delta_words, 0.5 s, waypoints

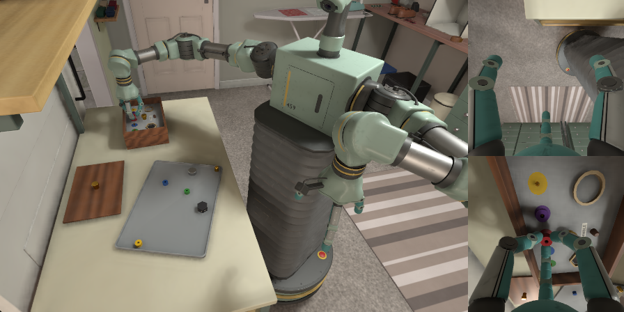R -428 678 1032, 0 100 0, 93 0 -36, 15, tips 0 -15 147, 14 8 147, -14 8 147. L 233 524 391, 0 100 0, -69 0 72, 142, tips 0 82 147, 71 -41 147, -71 -41 147. Base. Camera 764, 2 66 75, 100 -3 0

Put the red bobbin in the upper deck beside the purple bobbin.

R down 12 tipaway 0 close 15t500508497i490494495m511493494 L right 0 tipaway 0 B500500500
